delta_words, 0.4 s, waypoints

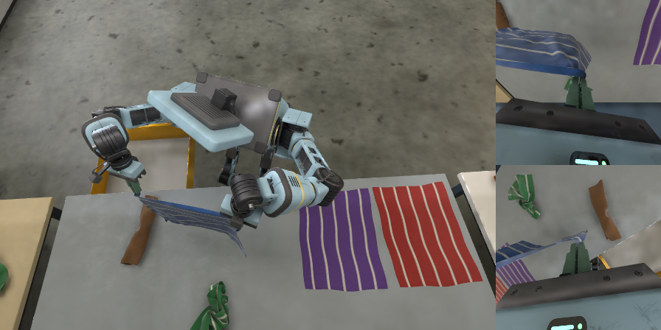R -412 827 334, 2 95 -32, -92 14 36, 2. L -71 829 211, -17 97 -14, 92 11 -37, 2. Base. Camera 2000, -4 89 45, 100 5 0

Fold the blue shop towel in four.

R left 2 tipaway 0 close 2 L right 2 near 1 tipaway 0 close 2 B500500500
